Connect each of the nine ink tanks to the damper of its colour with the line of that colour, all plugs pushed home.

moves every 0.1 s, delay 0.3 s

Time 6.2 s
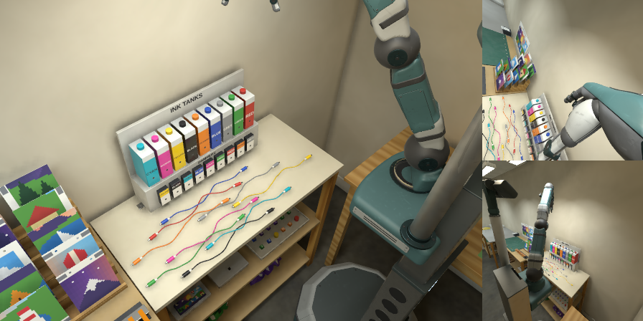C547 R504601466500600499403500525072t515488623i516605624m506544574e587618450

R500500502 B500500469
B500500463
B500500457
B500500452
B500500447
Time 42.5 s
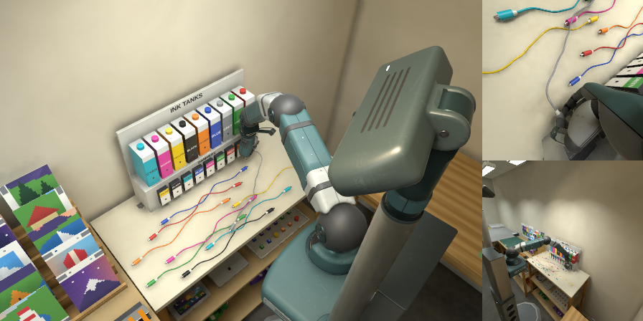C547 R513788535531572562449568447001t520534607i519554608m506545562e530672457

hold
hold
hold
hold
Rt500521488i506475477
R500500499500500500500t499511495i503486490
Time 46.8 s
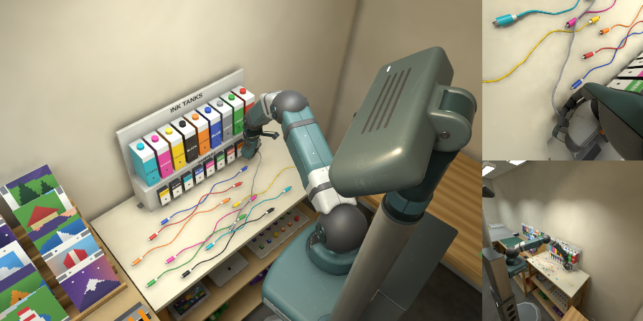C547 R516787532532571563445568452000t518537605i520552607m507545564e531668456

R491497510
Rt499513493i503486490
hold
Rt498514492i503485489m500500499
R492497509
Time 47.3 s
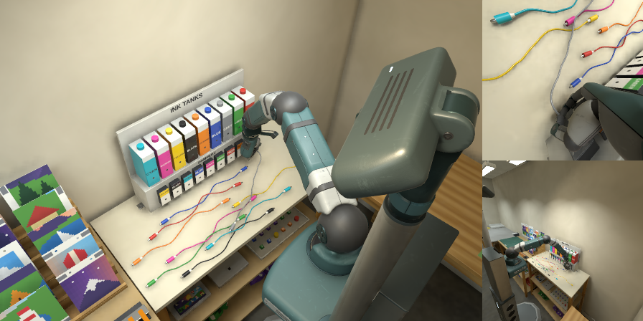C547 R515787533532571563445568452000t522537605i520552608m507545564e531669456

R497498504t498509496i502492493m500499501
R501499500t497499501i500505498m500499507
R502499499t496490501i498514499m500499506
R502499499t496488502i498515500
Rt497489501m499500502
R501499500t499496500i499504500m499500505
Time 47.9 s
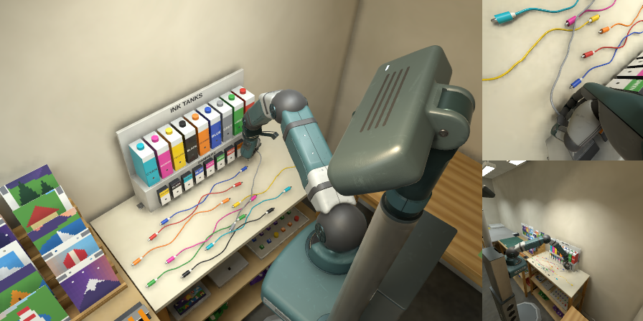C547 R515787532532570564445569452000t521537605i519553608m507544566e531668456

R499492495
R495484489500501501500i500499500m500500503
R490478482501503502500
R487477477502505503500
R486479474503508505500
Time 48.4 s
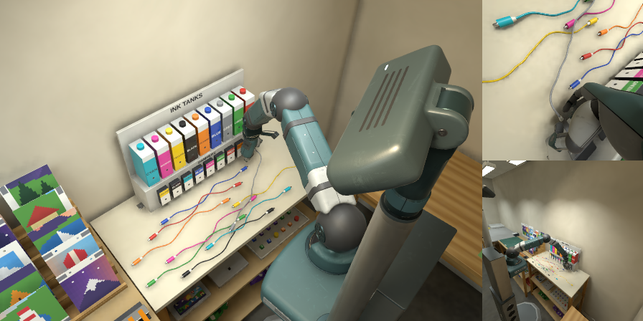C547 R515785531532570564445569452015t517526606i517568608m506543574e531665455

R485483473503511506500
R485489474503513507500
R486493476503514508500
R487496477502514508500
R487498478502514509500
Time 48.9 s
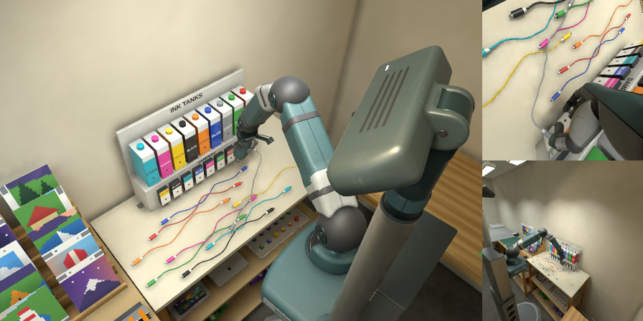C547 R508774518535570562433566465014t517526606i517567608m506543574e528650447

R487500478502514509500
R488501478502513509500
R487502479502513510500
R488503479501513510500
R488504479500513510500
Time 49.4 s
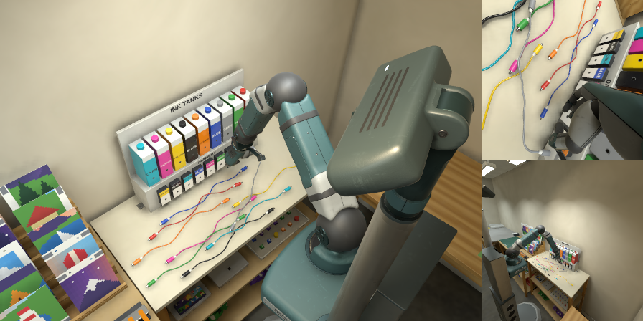C547 R501773505539573556417554488014t517526606i517567608m506543574e525643441

R488505480500513511500
R488506480500512511500
R488507480500512511500
R489509480500512512500
R489510480500511512500
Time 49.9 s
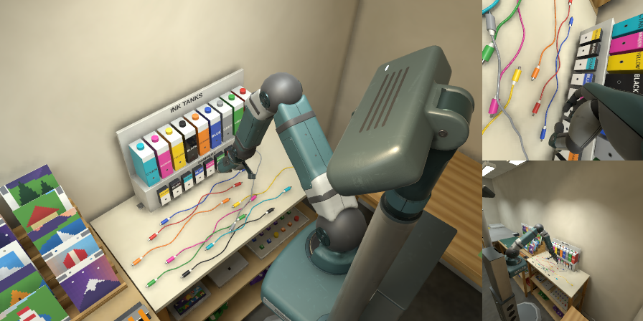C547 R495775494537580547407536511014t517526606i517567608m506543574e522641437

R489511480499511512500
R489512480498511512500
R490514482498510511500
R491516483498508511500
R493517486499507509500
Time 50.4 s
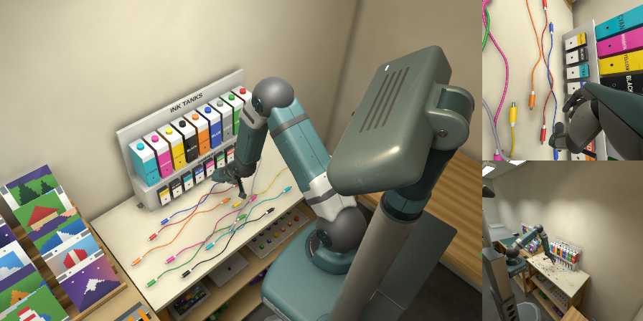C547 R489781483527588539406515531014t517526606i517567608m506543574e517643436

R495516490499505506500
R496513494499502504500
R498510497500501502500
R499506499
hold
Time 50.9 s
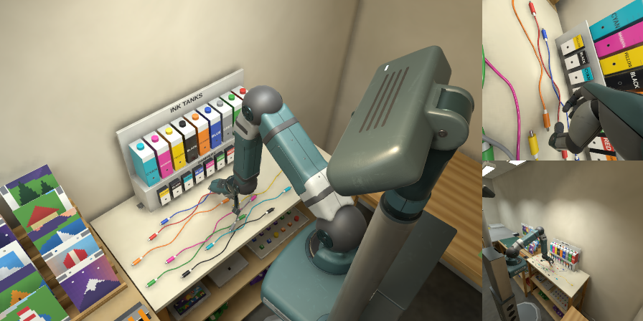C547 R485789475517593534410501543014t517526606i517567608m506543574e512651438

hold
hold
R500500500498502501500
R500500500497504502500
R500500500496505503500
R499500499495507503500
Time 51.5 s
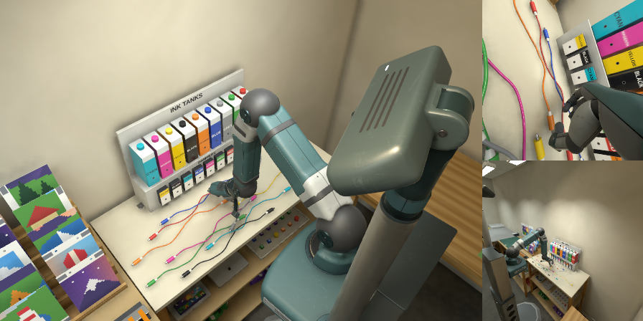C547 R484791475516593534410500544014t517526606i517567608m506543574e510654438

R499501499494508504500
R500501499494509504500
R500501499494509504500
R499502500494509504500
R499503500495508504500
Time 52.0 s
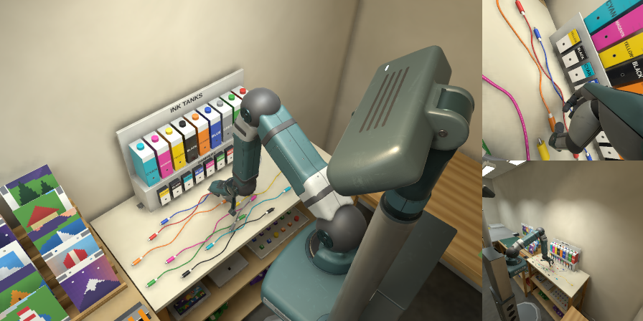C547 R484792474515596524416499554014t517526606i517567608m506543574e511653438

R499503499495507504500
R500503499496506503500
R500503500497505502500
R500504500497504502500
R500504500
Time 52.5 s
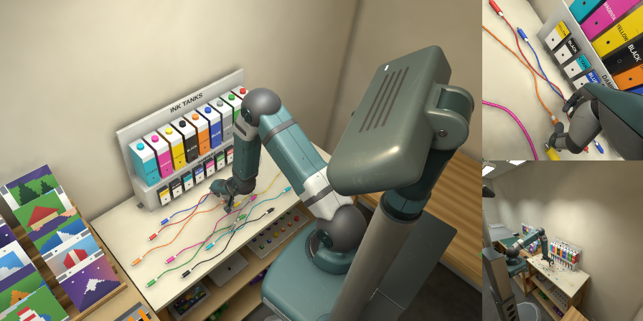C547 R483793473510599512425500567014t517526606i517567608m506543574e511654439

R500505500
R500505500500500500500
R500506500
R500506500
R500504500
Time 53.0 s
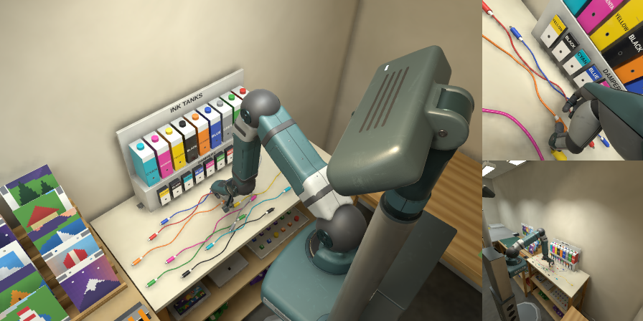C547 R483795473508599507429500571014t517526606i517567608m506543574e511656440

R500503500
hold
R501502500500501500500
R502501501
R502500501
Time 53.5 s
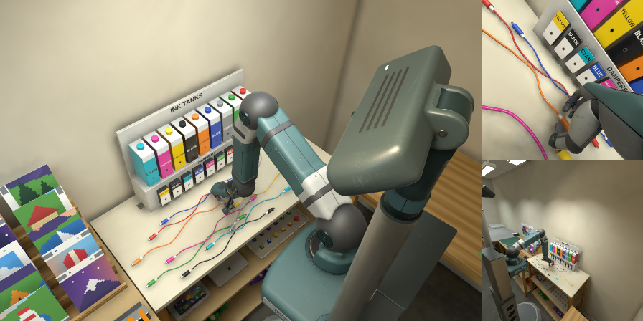C547 R483798473508599507430500571014t517526606i517567608m506543574e510658441

R502499501
R503500502500501500500
R503500502
R502500502500501500500
R502499502
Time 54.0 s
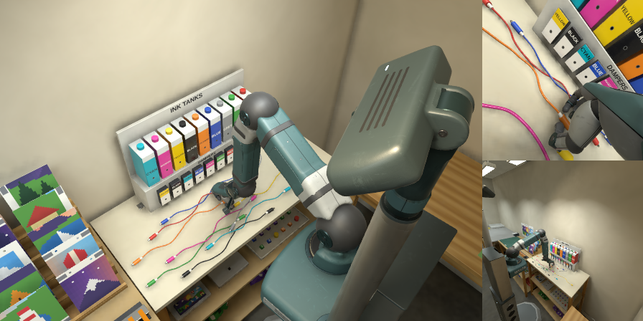C547 R484798474508599507430500572014t517526606i517567608m506543574e510658441

R503499502
R503500501500501500500
R502500501
R501500501
Rt500501500
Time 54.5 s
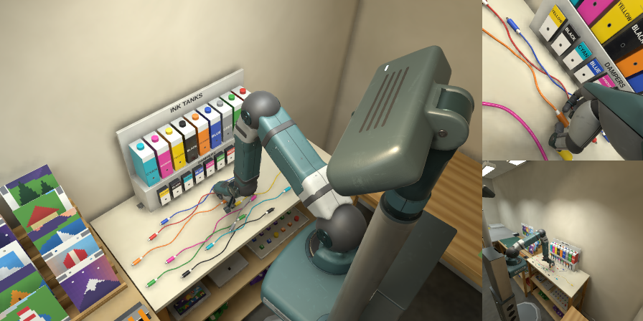C547 R485798475508599507431500573014t517526606i517567608m506543574e511658442

R499502499
R498504498500499500500
R498503499
R499503499
hold
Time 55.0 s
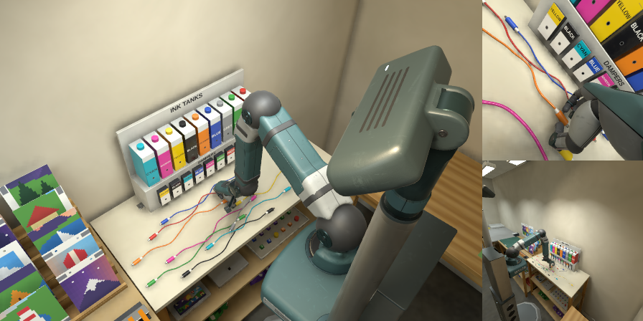C547 R486798475508599507432500573014t517527606i517567608m506543574e511658442

Ri500501501
hold
hold
Rt500505500i500496501
Rt501505500
hold
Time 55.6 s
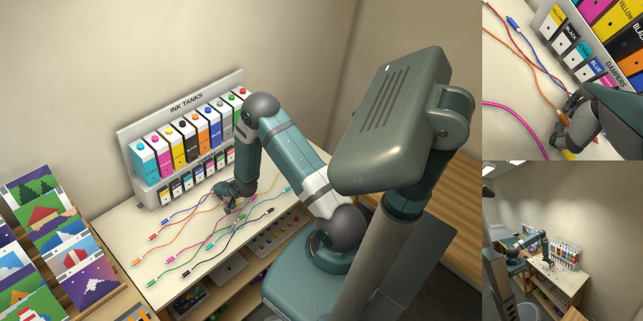C547 R485799475508599507431500573013t517527606i517566607m506543574e511659442

Ri500496501
Ri500496501
Rt500498500i501496501
Rt500496500i501496500
Ri501495500
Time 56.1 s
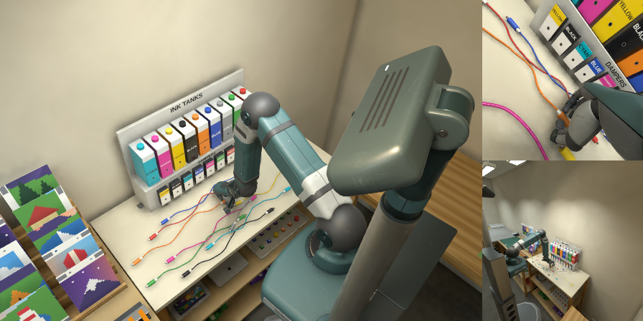C547 R485799475508599507431500573006t518532606i518563607m506543574e511659442

hold
Ri500496501
Ri500496501
Ri500496501
Ri500498500
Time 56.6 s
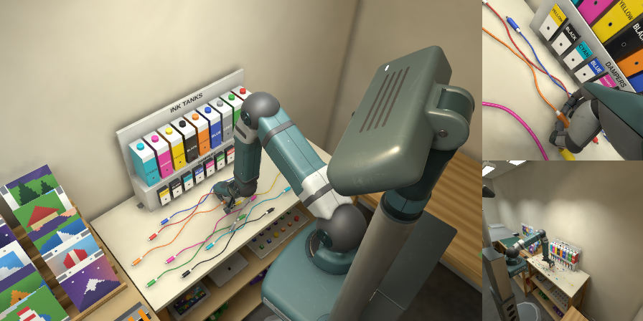C547 R485799475508599507431500573007t518529606i519557607m506543574e511659442

Rt500503499
Rt500505498i500498498m500500497
Rt500506498i501496498
Rm500500497
Rt500504498i501495498m500500497
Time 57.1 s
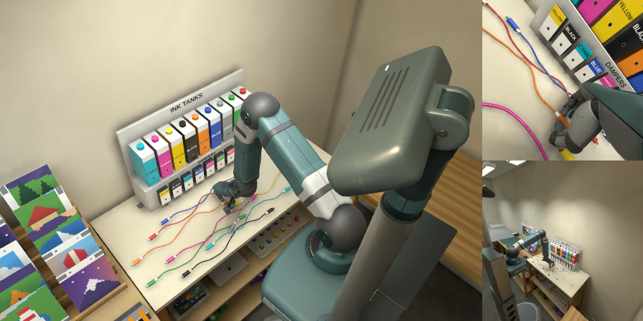C547 R485799475508599507431500573006t518528606i519554607m506543574e511659442

Rm500500497
Rm500500497
Ri501494498m500500497
hold
Rm500500497
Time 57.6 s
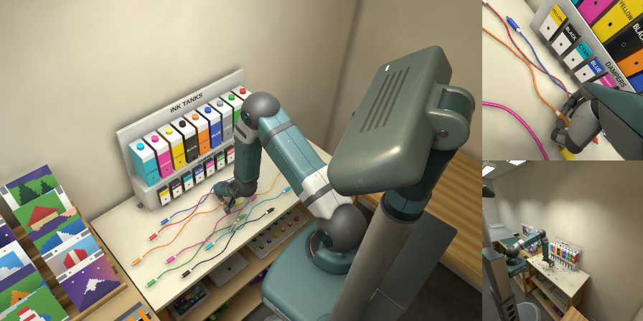C547 R485799475508599507431500573002t518533606i519555607m506543569e511659442

hold
Rm500500497
hold
R501503500500499499500
R501503500501496498500t500502499m500501499
R501503499503494497500
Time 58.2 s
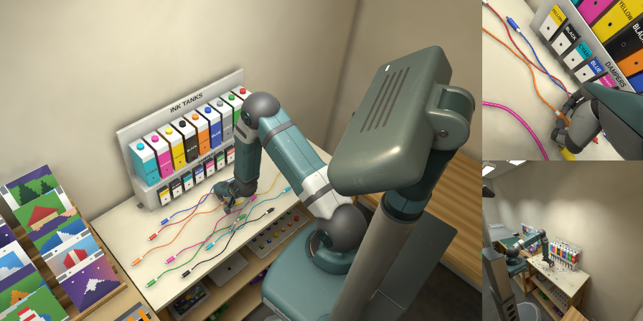C547 R485799475508599507431500573002t518533606i519555607m506544565e511659442

R500503499504492496500
R500503499505490495500
R500503499507488494500
R501503499507487494500
R501503499508488494500
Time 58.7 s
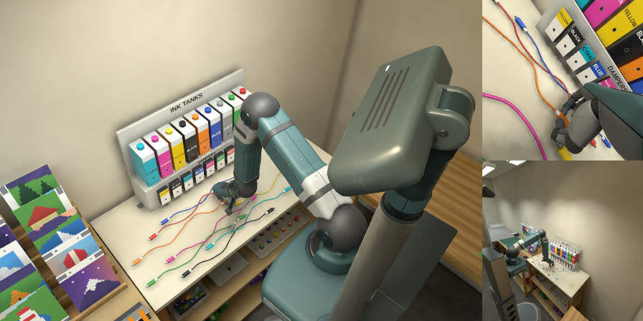C547 R485799475511599512426500567002t518533607i519555607m506544563e510659442

R501503499508488494500
R501503499509488494500
R501503499509488495500
R501503499509489495500
R501503499509490496500
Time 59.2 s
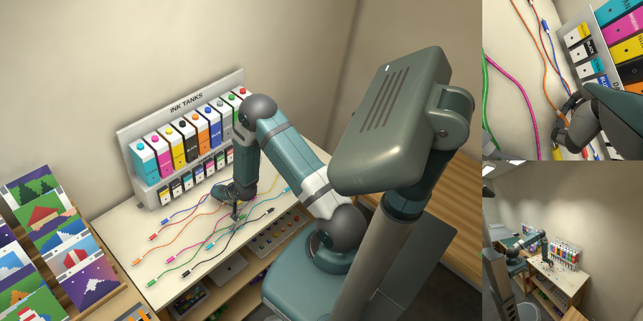C547 R485798475516594529413500549002t518533606i519556607m506544563e509660441

R501504499508492497500
R501504499507494497500
R501504499505495498500
R501504500503497498500
hold
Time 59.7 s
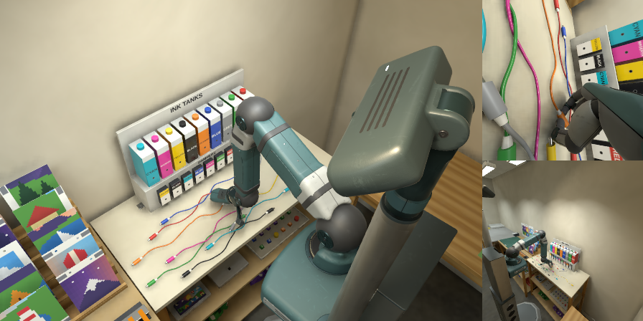C547 R485798476516587547405500532002t518533606i519556608m506544563e507662441

hold
hold
hold
hold
R501503500t500505497i501490495
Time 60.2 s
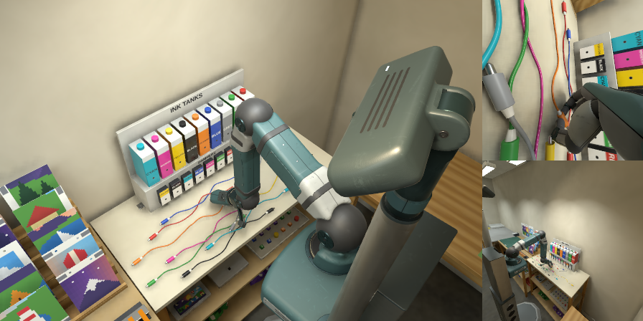C547 R484798476515584552404500528002t518533606i519556607m506544563e507663441

R501501500t500509495i502487493
R501498500t501509495
R501494500i503487492
R501490501
R501486501t500507496i502488493m500501500
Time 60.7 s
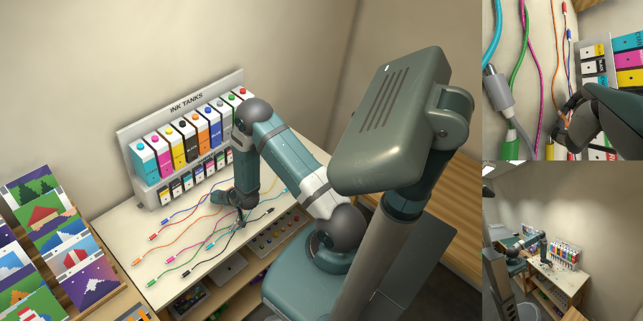C547 R484798476515584552404500528002t518534606i519556608m506544563e507663441

R500484500t500503498i502492496
R500485500t500502498i502493496
R500488500i501493496
hold
R500498500
